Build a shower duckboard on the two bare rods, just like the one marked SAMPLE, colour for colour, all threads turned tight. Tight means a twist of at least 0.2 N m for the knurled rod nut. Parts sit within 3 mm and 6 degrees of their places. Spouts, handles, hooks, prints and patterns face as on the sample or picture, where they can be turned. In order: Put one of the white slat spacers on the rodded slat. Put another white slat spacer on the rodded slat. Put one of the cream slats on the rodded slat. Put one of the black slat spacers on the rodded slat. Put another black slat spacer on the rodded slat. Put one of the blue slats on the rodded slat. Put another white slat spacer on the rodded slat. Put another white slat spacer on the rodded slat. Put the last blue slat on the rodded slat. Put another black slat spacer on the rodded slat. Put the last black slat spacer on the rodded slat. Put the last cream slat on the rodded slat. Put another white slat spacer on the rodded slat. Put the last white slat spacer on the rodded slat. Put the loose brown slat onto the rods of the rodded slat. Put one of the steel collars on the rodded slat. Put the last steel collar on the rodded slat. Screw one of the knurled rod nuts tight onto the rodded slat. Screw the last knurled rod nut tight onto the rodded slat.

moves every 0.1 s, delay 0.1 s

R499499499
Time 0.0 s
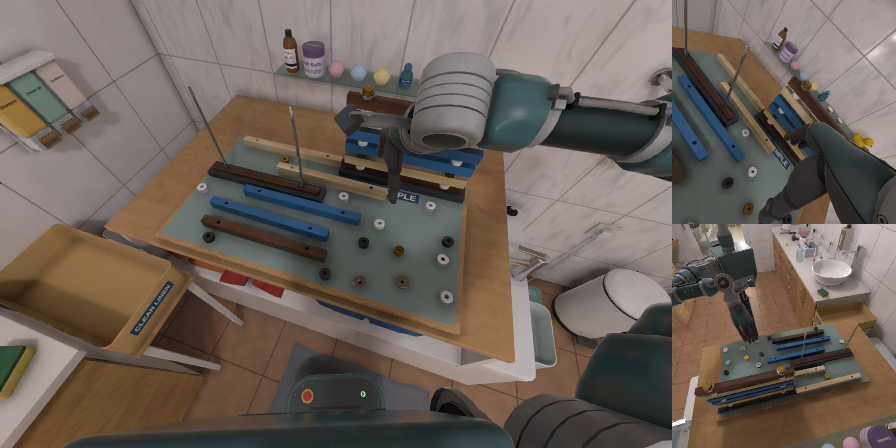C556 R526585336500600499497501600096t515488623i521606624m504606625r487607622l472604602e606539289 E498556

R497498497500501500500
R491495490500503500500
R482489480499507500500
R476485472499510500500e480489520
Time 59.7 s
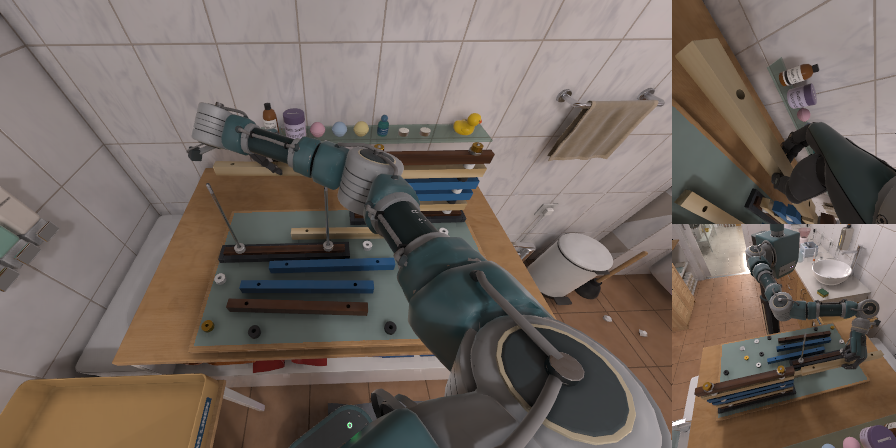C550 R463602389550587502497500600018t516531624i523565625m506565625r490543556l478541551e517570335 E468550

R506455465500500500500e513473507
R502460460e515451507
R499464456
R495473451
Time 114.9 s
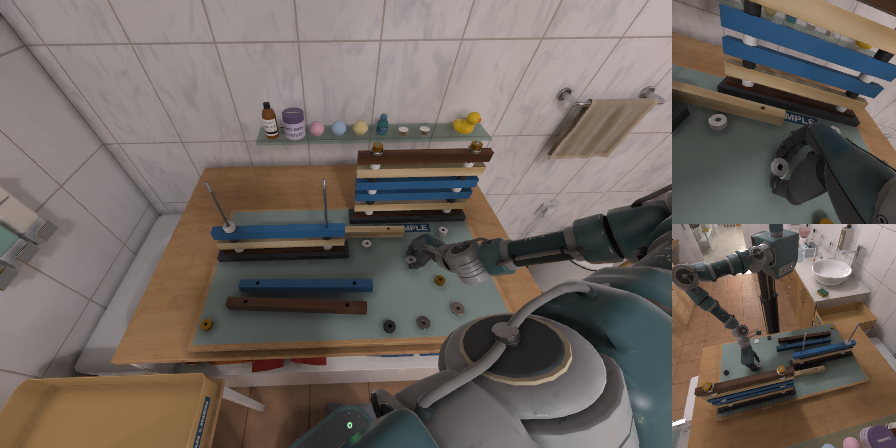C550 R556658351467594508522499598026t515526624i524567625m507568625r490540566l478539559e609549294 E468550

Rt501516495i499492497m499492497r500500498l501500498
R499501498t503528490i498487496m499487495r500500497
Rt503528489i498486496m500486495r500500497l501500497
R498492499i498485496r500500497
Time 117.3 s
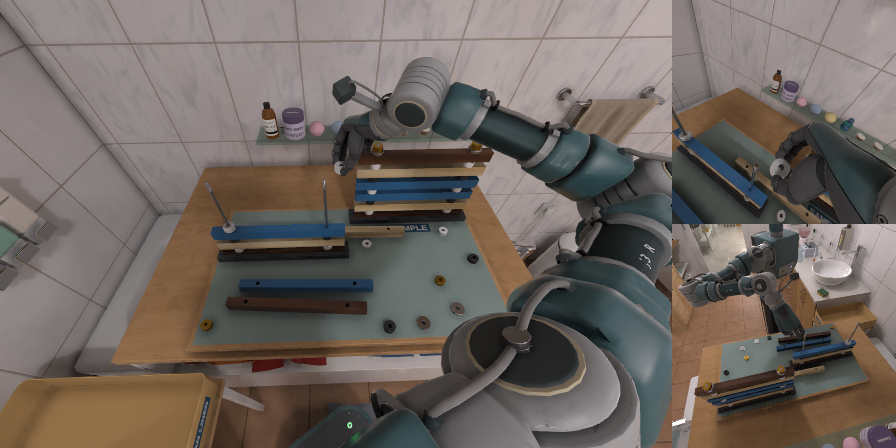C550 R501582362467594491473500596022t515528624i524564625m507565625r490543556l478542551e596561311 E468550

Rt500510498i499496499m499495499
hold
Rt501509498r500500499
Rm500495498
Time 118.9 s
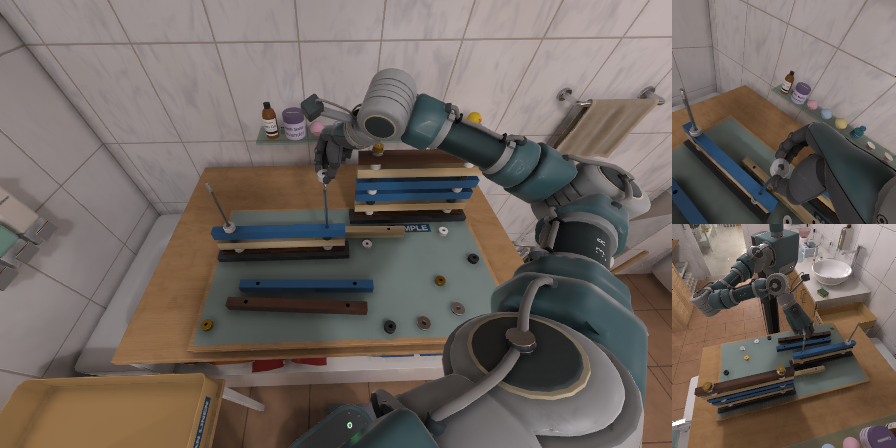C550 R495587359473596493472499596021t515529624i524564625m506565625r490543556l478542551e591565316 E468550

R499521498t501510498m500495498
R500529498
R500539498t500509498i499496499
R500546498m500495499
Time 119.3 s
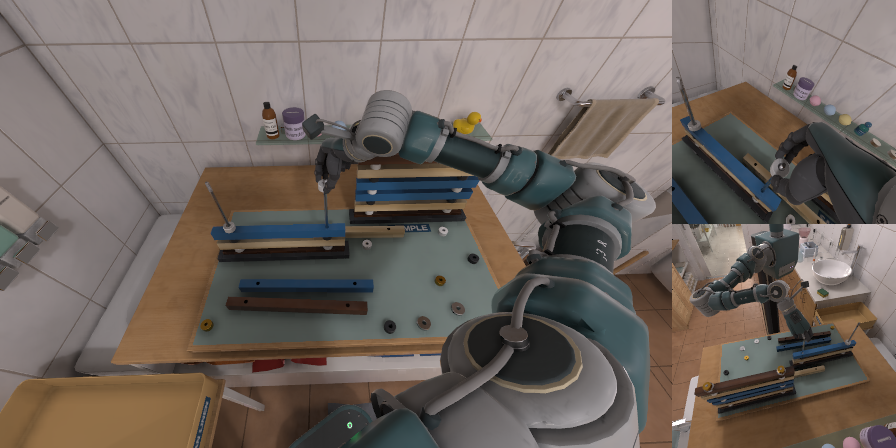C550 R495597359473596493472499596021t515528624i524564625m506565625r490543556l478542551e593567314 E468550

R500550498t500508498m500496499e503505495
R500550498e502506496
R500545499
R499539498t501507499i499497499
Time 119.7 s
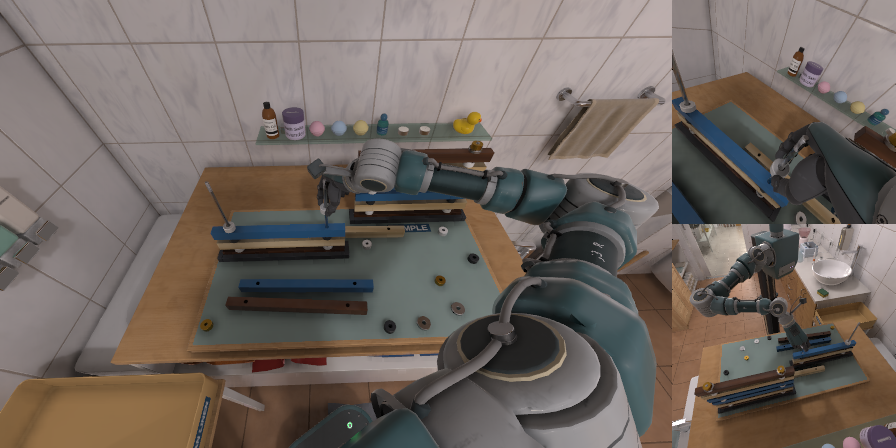C550 R495617359473596492472500596021t514528624i524564625m506565625r490543556l478542551e594570312 E468550

R499528498
R499518498t501507499r500500501
R500508498m500497499l500500501
R500503498t500506499
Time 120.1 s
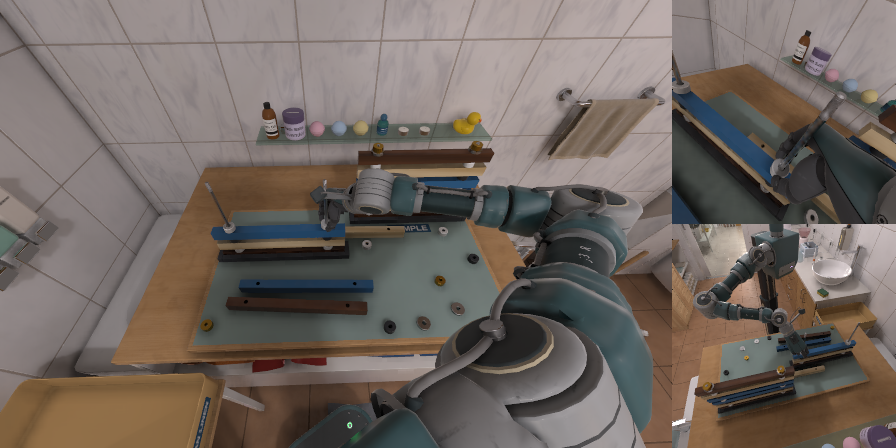C550 R495628359473596493472499596021t515528625i523564625m506565625r490543557l478542551e593573312 E468550

Rr500499501l501499501
Rt500506498
Rt500505498i500498499
Rt500502500i500499500m500499500r500501500l500501500
Rt500500501i500501500m500501500r500501499l499501500
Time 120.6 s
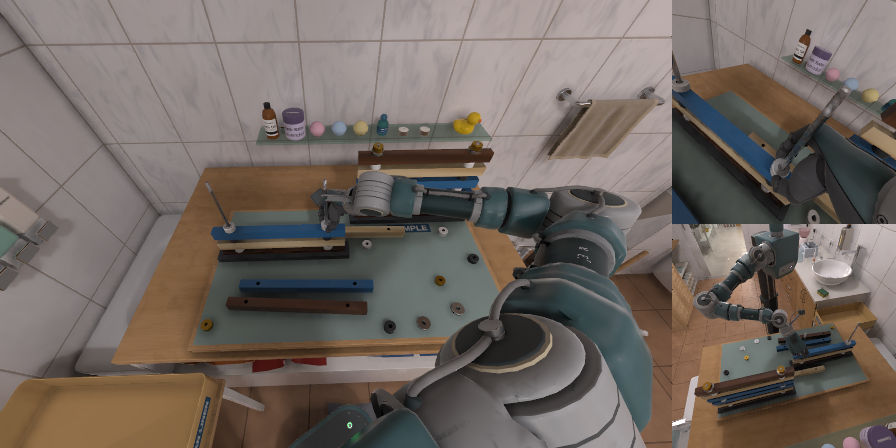C550 R495628359472596493472499596022t515528624i523564625m506565625r490542558l479541552e593573312 E468550

Rt500499500i500501500m500502500
Rt500498500i500502500m500502500
Rt500497500i500503500m500502500
Rt500494500i500506500m500505500r500499501l501499501
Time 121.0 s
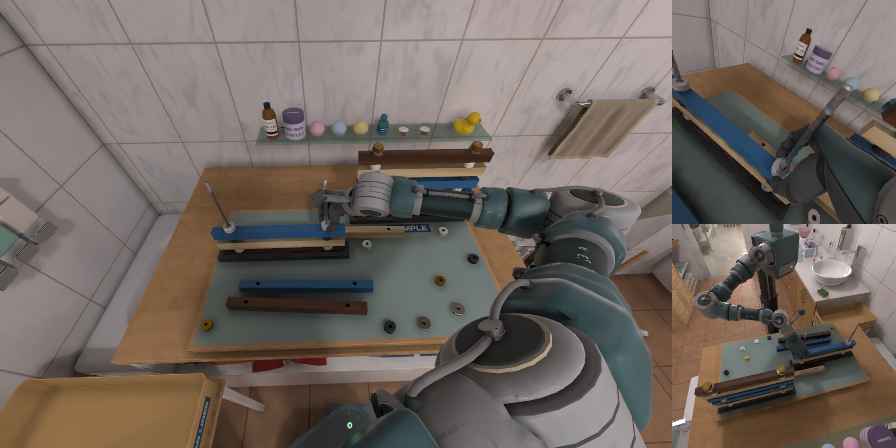C550 R495628359473596493472499596027t515525625i523567625m506568625r490543557l478542552e593573312 E468550

Ri500506500m500505500r500498503l501498503
Rr500499503l500499502
Rr500497504l501498503
Rr500498504l501498503
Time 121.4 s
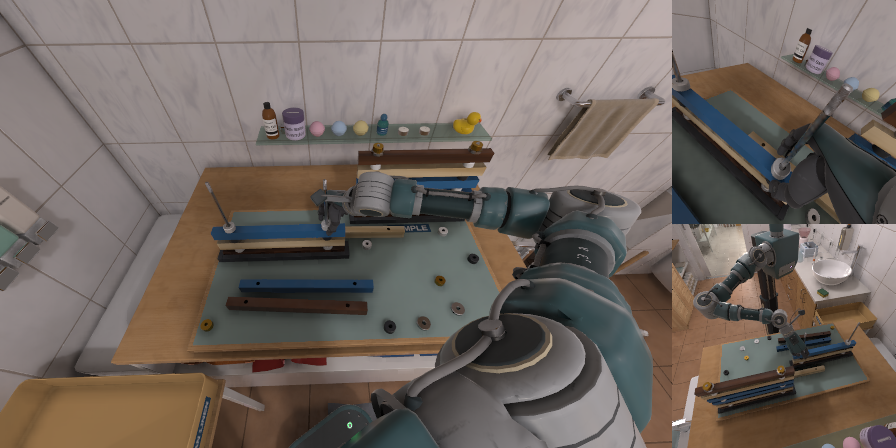C550 R495628359473596493472499596037t515521625i524573625m506573625r490541561l478539555e593573312 E468550

Rl501499503
R502497499r500500502
R514491499500500499500r500500502
R526484496500502497500l500500501
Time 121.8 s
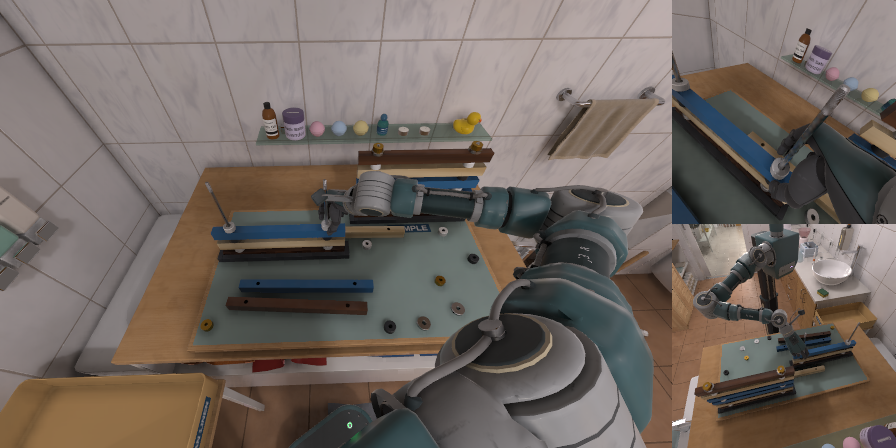C550 R497627359473596493472500596037t515520625i524573625m506573625r491539564l479538558e595571311 E468550

R527486478498506494500r500501501
R516494460496509490500l500501501
R496507451496509489500r499501501
R478517453496508491500
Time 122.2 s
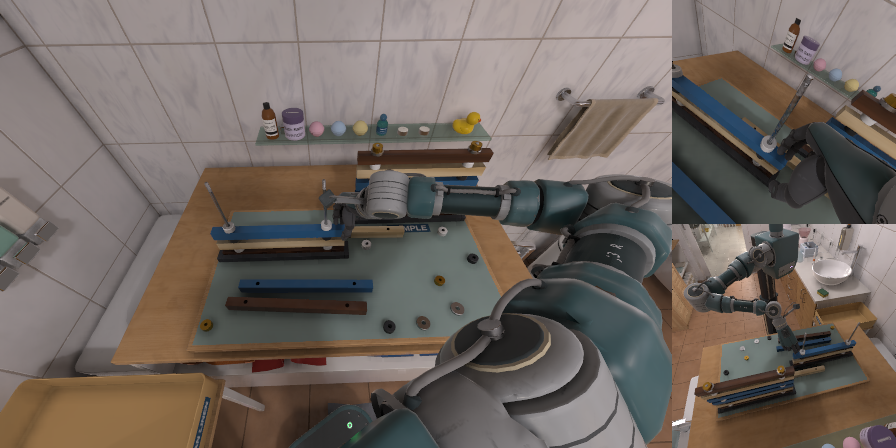C550 R504625347484598491482506598037t515520625i523573625m506573625r490540566l479539559e597567309 E468550

R465526459497507492500e461551523
R460530465497507492500e451558522
R457533474497507492500e441556519
R459535480497508491500
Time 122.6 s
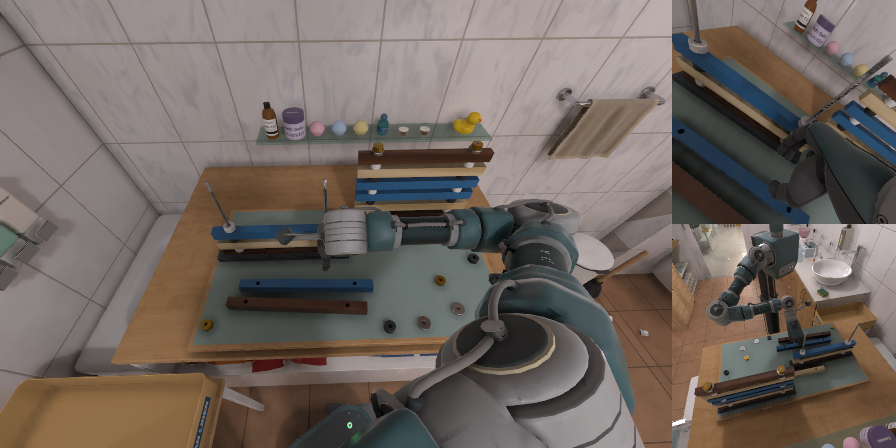C550 R490636333493599488493511599037t515520625i523573625m506573625r490540566l479539559e578589317 E468550

R468531487498506492500
R481525491498504495500
R493514496
hold
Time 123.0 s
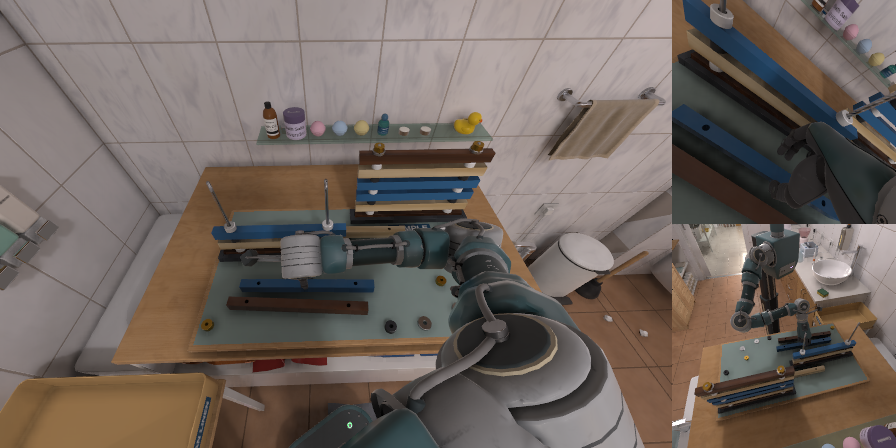C550 R482647330500599486501514599037t515520625i523573625m506573625r490540566l479539559e564600319 E468550

R500500498
R499500498
R499502498
R499511498
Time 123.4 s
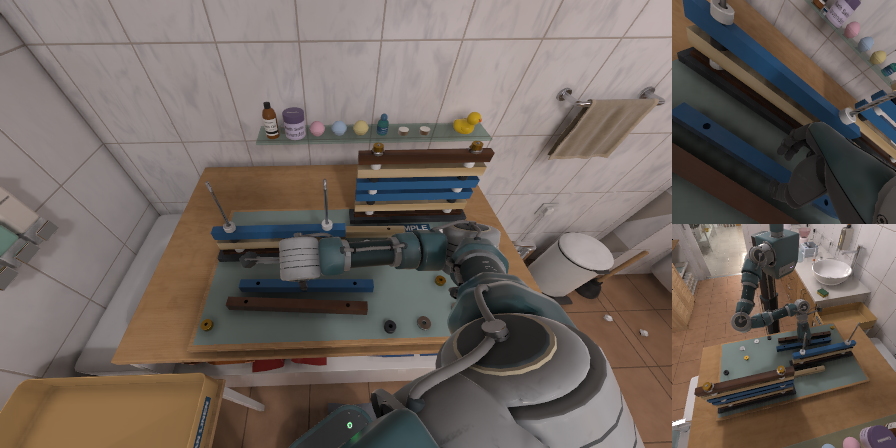C550 R481647330500599486501514599037t515520625i523573625m506573625r490540566l479539559e564600319 E468550

R500521498
R500524498
R500518499
R499510498
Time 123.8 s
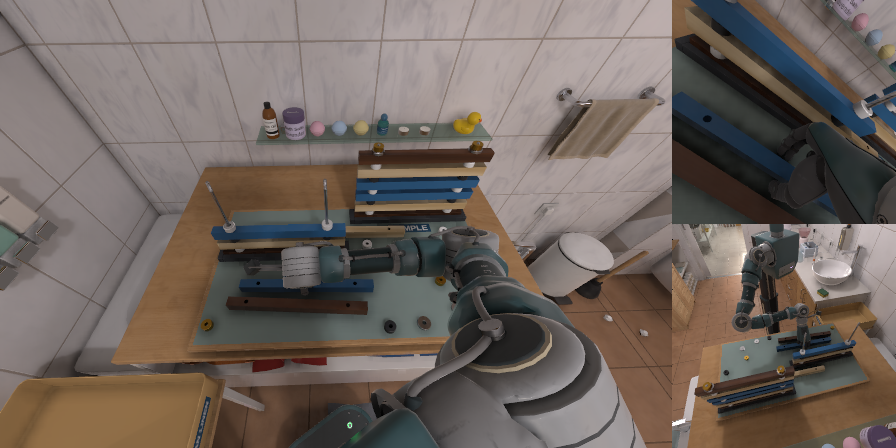C550 R481655329500599486501514599037t515520625i523573625m506573625r490540566l479539559e564603316 E468550

hold
hold
R500499499
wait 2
R500500499
R501500499
hold
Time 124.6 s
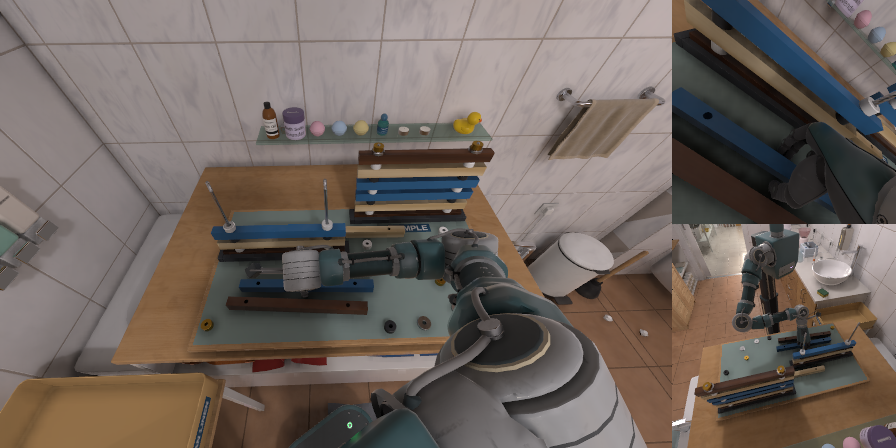C550 R481656329500599486501514599037t515520625i523573625m506573625r490540566l479539559e564603316 E468550

hold
hold
Rt500506500i500495500m500494500
Rt500511500i500489500m500489500
Rt501506499i500498500m500498499
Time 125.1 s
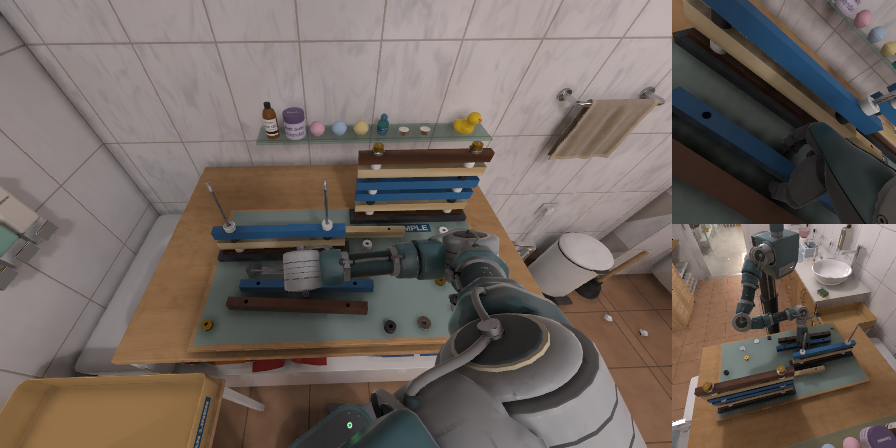C550 R482656329500599486501514599031t515524625i524570625m506569625r490540566l479539559e565603316 E468550

Rt502518495i499493498m500493497r500500498l500500498
Rt503529488i498488495m499488494r500500497
Rt504535484i498482494m499483493l501500497
R499491499t504532485i498482494m499482493r500500497
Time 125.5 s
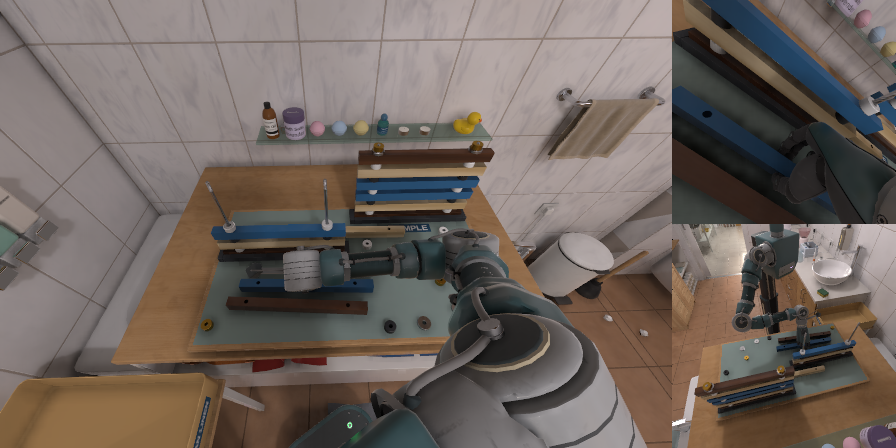C550 R482656329500599486501514599018t515532623i523566625m506566624r490540564l478539558e565603316 E468550

R499476500t504533485i498481494m500481492r500500497l501501498
R497460502i498481493l501501498e497486512
R494449506501500500500r500500497l500500498
R491445509t503531486i498483494m498483492l500500498
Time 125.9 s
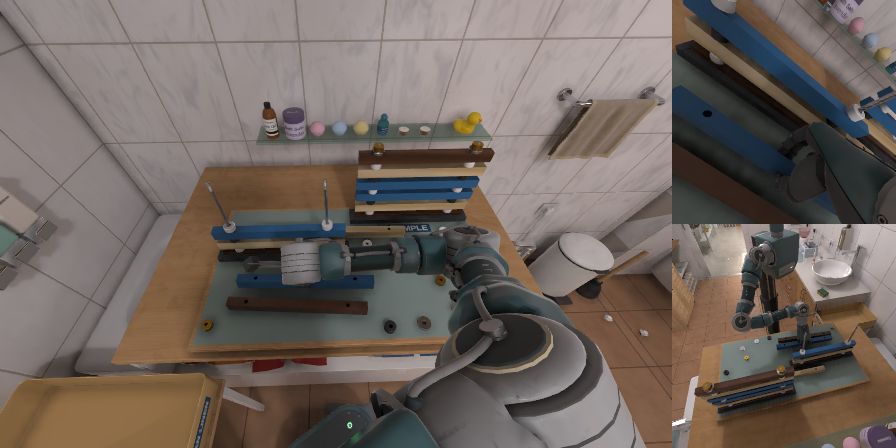C550 R481645330500599486501514599018t515532623i524565625m507565625r490540561l479540555e563599320 E468550

R489445512501499500500t503529487i497485495m498484493r500501497l500500498
R487446512t503527488i497486495m499485493l500501498e482480518
R487445511t503526489m500486494r500501498l500501498e482469522
R487445510r500501498e483457525
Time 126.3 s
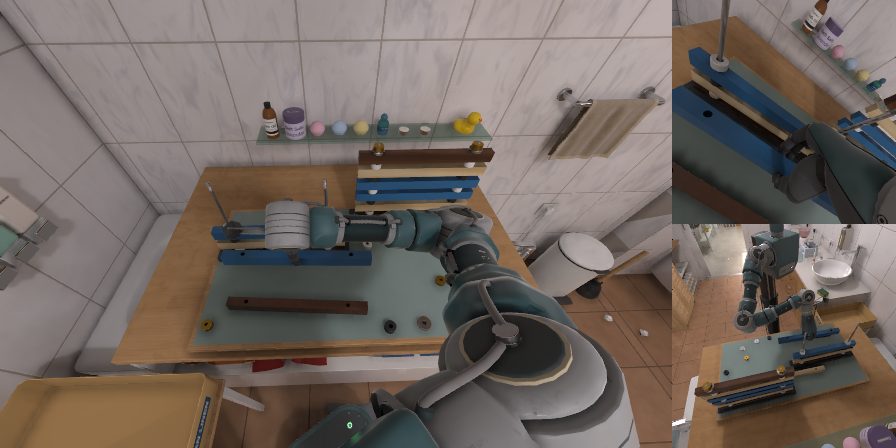C550 R477623335500599487500513599018t515532623i523565625m507565625r490541558l478541552e555591327 E468550

R487445509l500501499e486449524
R488445509r500502499e487446520
R488445509t503525490e489444516
R487446512e491445512
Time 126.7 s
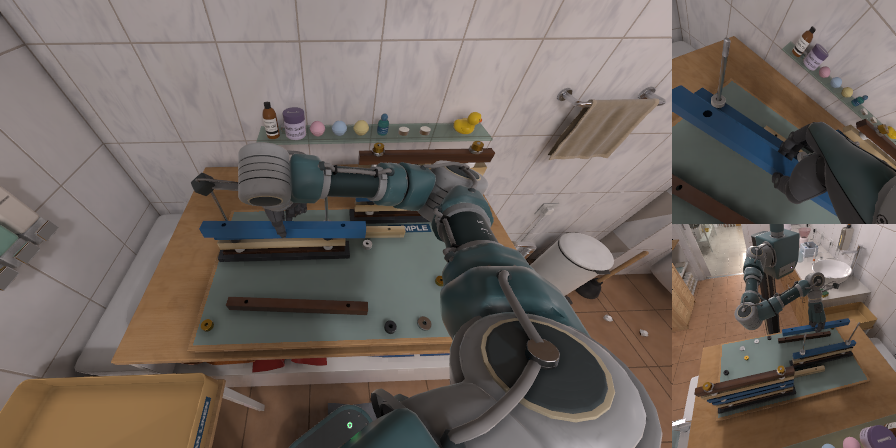C550 R472602339500599487500513599018t515532623i523565625m507565625r490543556l478542551e550569336 E468550

R486446515501499500500e489444507
R485453523
R485466533502498500500
R488486535502498500500
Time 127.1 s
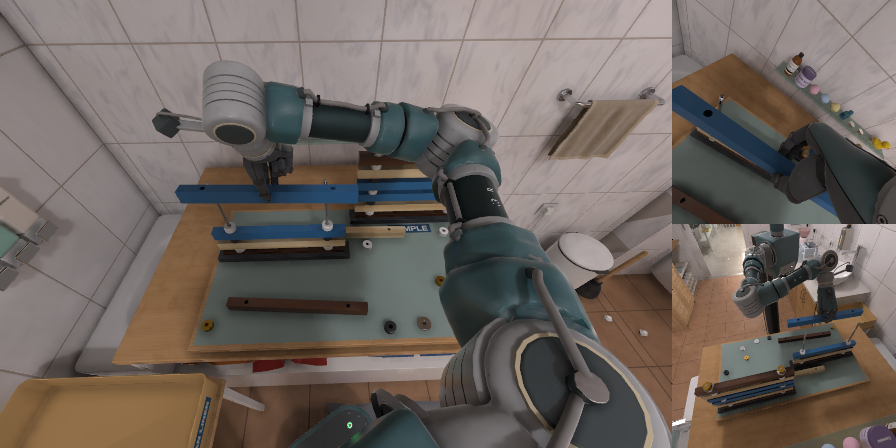C550 R466583348500599488499513599018t516532623i523565625m507565625r490543556l478542551e545554338 E468550

R492500528503499500500
R495507515
R498505504
hold
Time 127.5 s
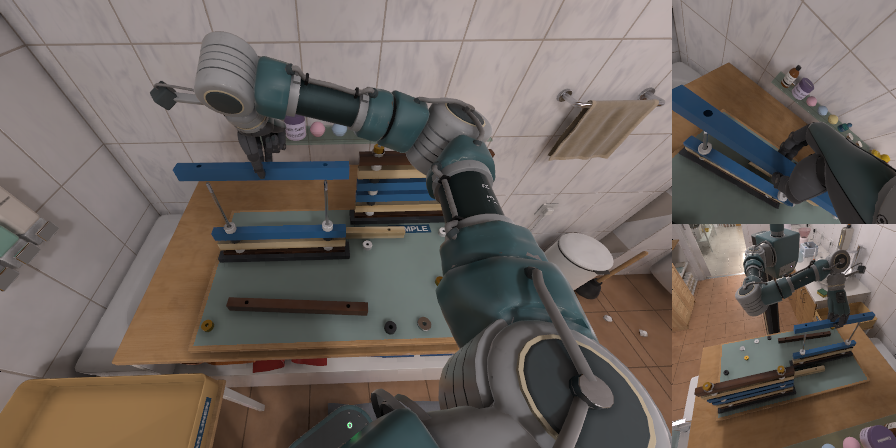C550 R463582358501599490497510599018t516532623i523565625m507565625r490543556l478542551e543554338 E468550

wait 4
R499499498
hold
hold
hold
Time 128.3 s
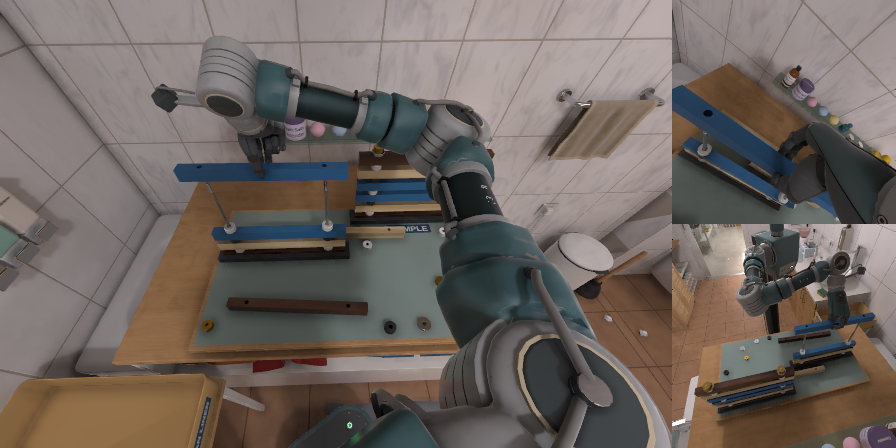C550 R463583358500600490497510599018t516532623i523565625m507565625r490543556l478542551e543554338 E468550

R500502498501499500500t502526490i499486496m498485494
R500505498502498500500
R501505498
R500503498
R500503498t501525490i499488496m500487494
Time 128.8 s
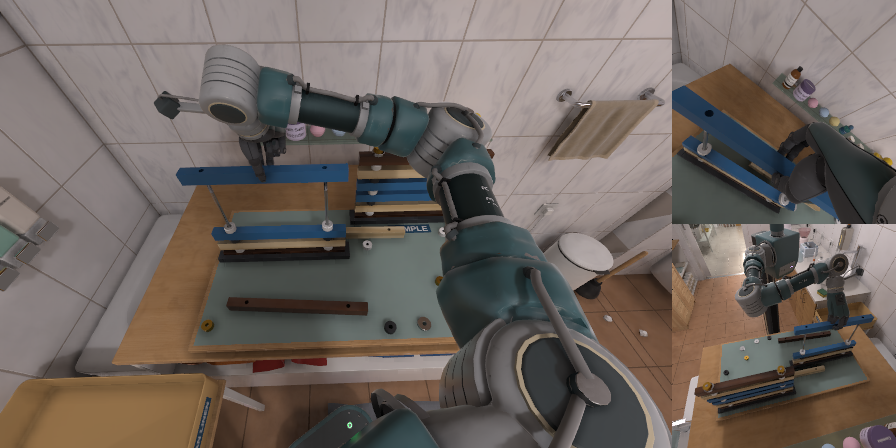C550 R463585358501600492496508600018t516531624i523565625m505565625r490543556l478542551e544555338 E468550

R499505498
R500505499t501523491m501488494
R500505498
hold
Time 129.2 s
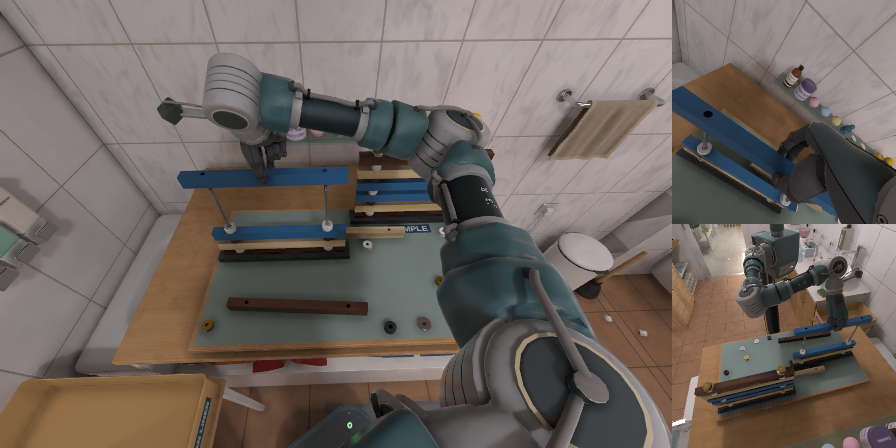C550 R463587358500600492496508600018t515531624i524565625m506565625r490543556l478542551e545557338 E468550

hold
Rt501524491m499487494
hold
hold
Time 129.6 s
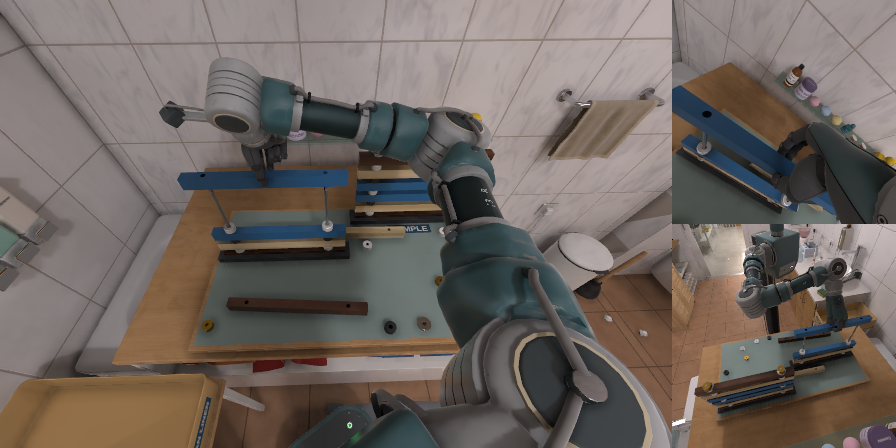C550 R463587357500600492496508600018t515531624i524565625m507565624r490543556l478542551e545557338 E468550

hold
R499516499
R499534499
R500551498
R500555498e507522497
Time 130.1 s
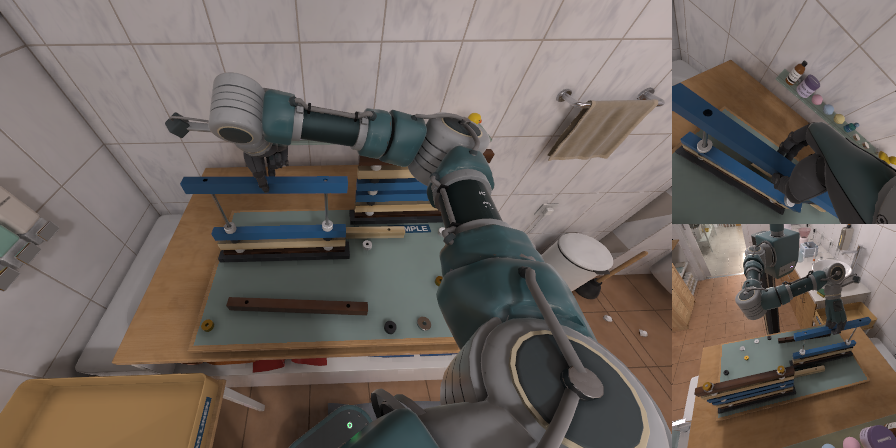C550 R463596358501600492496508600018t515531624i524565625m507565624r490543556l478542551e546563337 E468550

R500556498
R500550498
R500538498
R499524498
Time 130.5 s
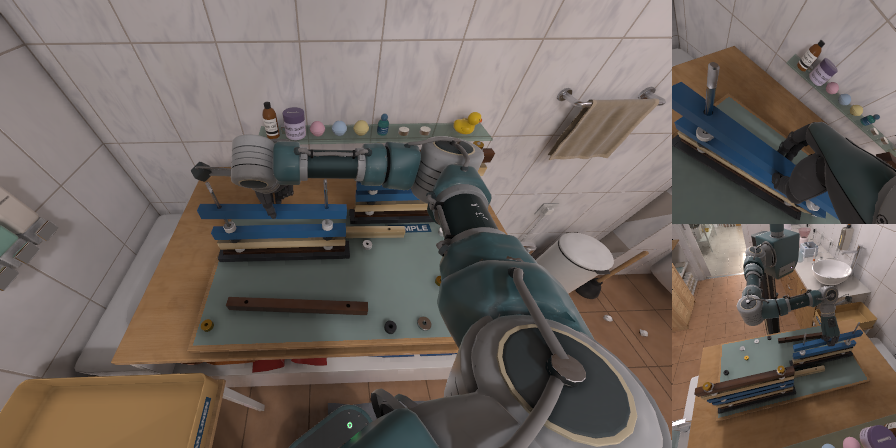C550 R463618358501600492496508600018t515531624i524565625m507565624r490543556l478542551e547571336 E468550

R499510498
hold
R500500498t502525490
hold
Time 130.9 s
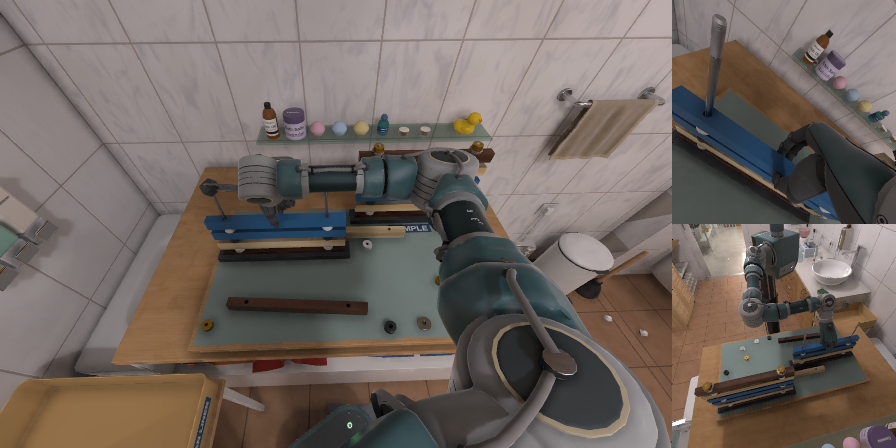C550 R463622358500600492496508600018t515531624i524565625m507565624r490543556l478542551e547572336 E468550

Rt501519493i499490497m499490496
Rt500507498i500497499m500496499
Rt500499500i500501500m500501500
Rt500499500i500501500m500501500
Rt500498500i500502500m500502500
Rt500498500i500502500m500502500
Rt500493500i500506500m500506500r500499501l500499501
Rt500491500i500507500m500507500r500499502
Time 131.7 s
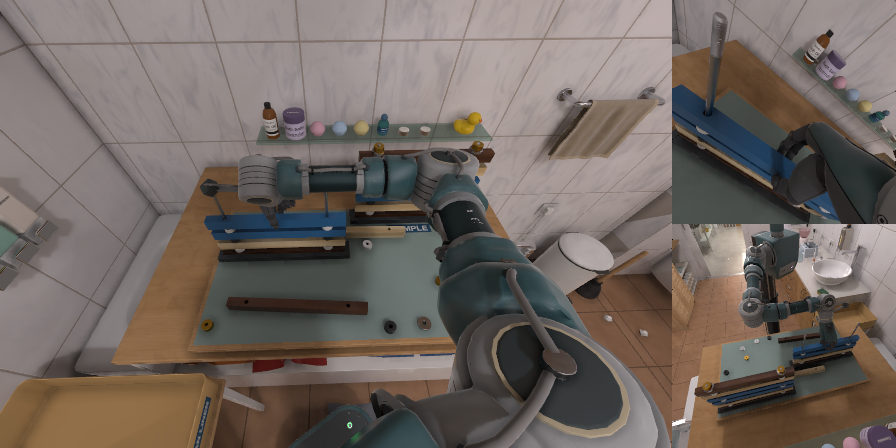C550 R463622358501600492496508600025t515528624i524568625m507568625r490543556l478542551e547572336 E468550

Ri500504500m500505500r500498506l501498505
Rr500499504l501499503
Ri499500500l501499505
Rr500498503l500499504
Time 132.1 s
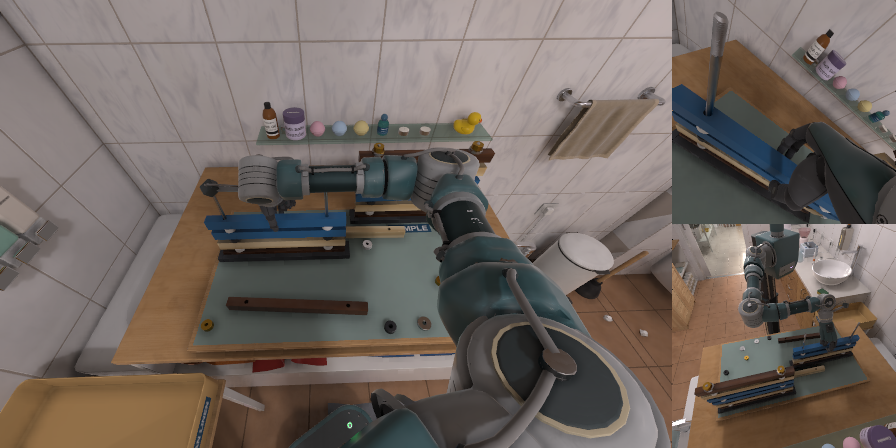C550 R463622358501600492496508600039t515520624i524574625m507574625r490541561l478540555e547572336 E468550

R500497498r500498503l500499504
R502484498500498500500r500499503
R505468498500495501500
R512456498499491503500r500501501e523478499
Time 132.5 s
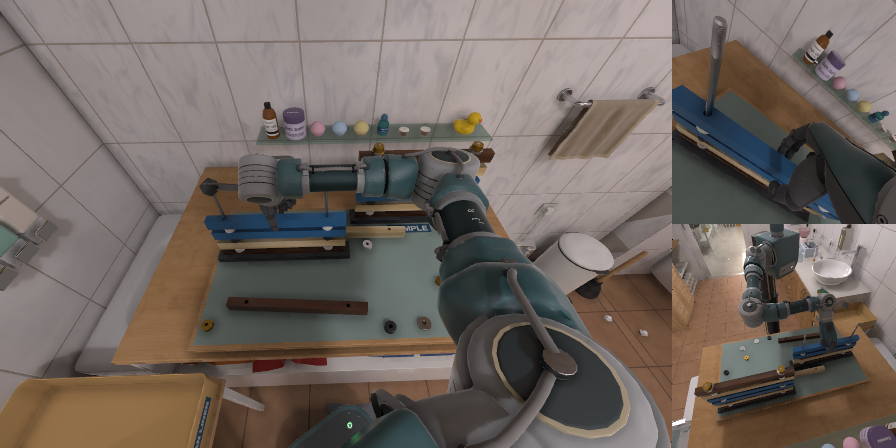C550 R464619357501600492494508599039t515520624i523574625m507574625r490539564l478539559e549570336 E468550

R519453497498486503500r500501501
R524454496498483504500r500501501
R525460495498482504500
R526466493497482504500
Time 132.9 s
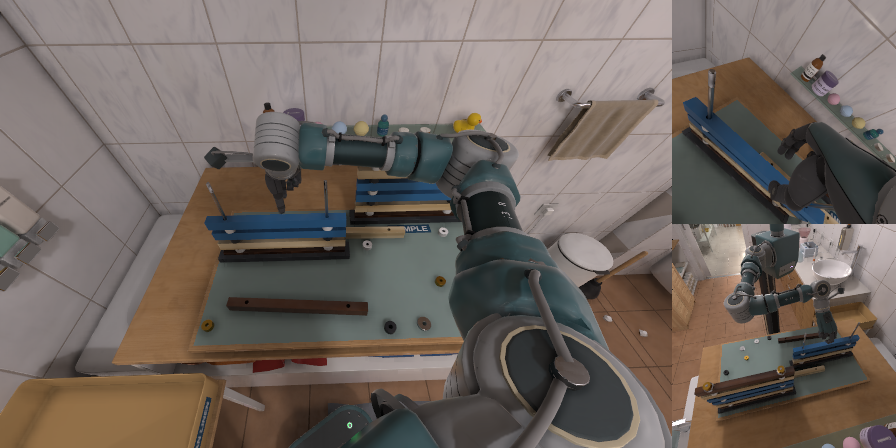C550 R471601357497599489474510596039t515520624i523574625m507574625r490540565l478539559e563562333 E468550

R528472489497482504500
R531479485497481504500
R534485481498481504500
R537493477497482504500
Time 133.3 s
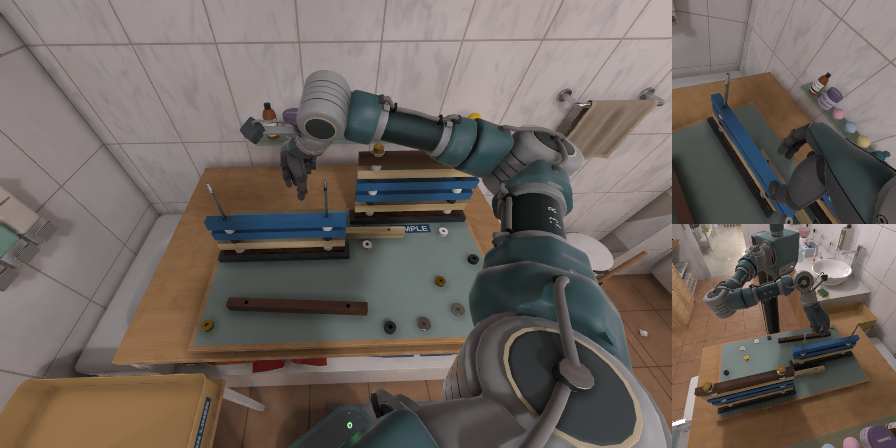C550 R483591352495599484449511585039t515520624i523574625m507574625r490540566l478539559e581558325 E468550

R540499473497482504500
R541507469497482504500
R541513467497482504500
R538521466497482504500
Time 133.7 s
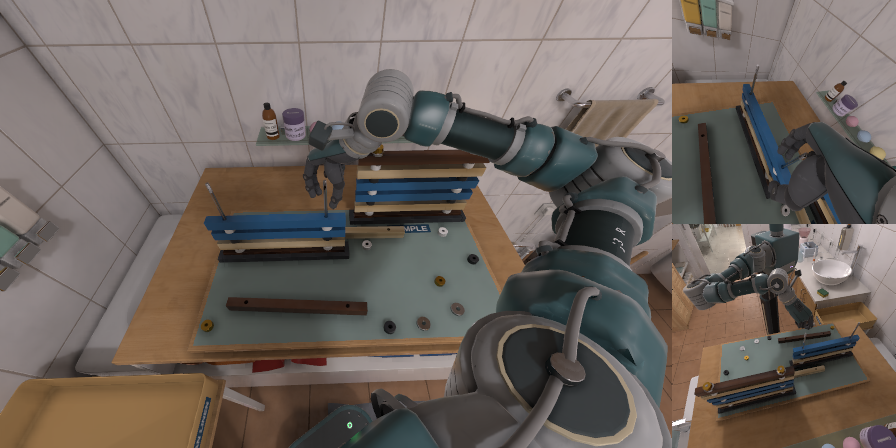C550 R499591341494598479428510569039t515520624i523574625m507574625r490540566l478539559e600555308 E468550

R536527467498483504500
R532533469498484504500e527486455
R529537470498485503500
R525540471498485503500
